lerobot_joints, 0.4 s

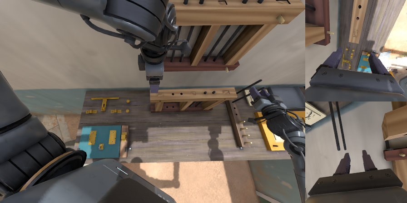R joints 33 60 -35 103 -26 -24 75, 667 -334 325, 88 22 -42, -24 97 1, 38. L joints 142 28 -117 118 -69 40 -63, 399 126 462, 0 0 -100, -86 -51 0, 81. Torso joints 556. Base. Camera 207 26 812, 30 16 -94, 48 -88 0
{"right_j1.pos": 33.3, "right_j2.pos": 60.5, "right_j3.pos": -34.5, "right_j4.pos": 102.6, "right_j5.pos": -26.1, "right_j6.pos": -24.3, "right_j7.pos": 75.0, "right_grip.pos": 41, "left_j1.pos": 142.2, "left_j2.pos": 28.1, "left_j3.pos": -116.6, "left_j4.pos": 117.7, "left_j5.pos": -69.0, "left_j6.pos": 40.0, "left_j7.pos": -63.0, "left_grip.pos": 87, "t1.pos": 556.3, "forward.pos": 0.0, "left.pos": 0.0, "turn_left.pos": 0.0}

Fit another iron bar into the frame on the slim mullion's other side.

{"right_j1.pos": 34.6, "right_j2.pos": 57.8, "right_j3.pos": -34.6, "right_j4.pos": 97.5, "right_j5.pos": -22.8, "right_j6.pos": -34.1, "right_j7.pos": 76.1, "right_grip.pos": 41, "left_j1.pos": 142.2, "left_j2.pos": 28.0, "left_j3.pos": -116.6, "left_j4.pos": 117.7, "left_j5.pos": -69.0, "left_j6.pos": 39.9, "left_j7.pos": -62.9, "left_grip.pos": 87, "t1.pos": 556.4, "forward.pos": 0.1, "left.pos": 0.0, "turn_left.pos": 0.0}
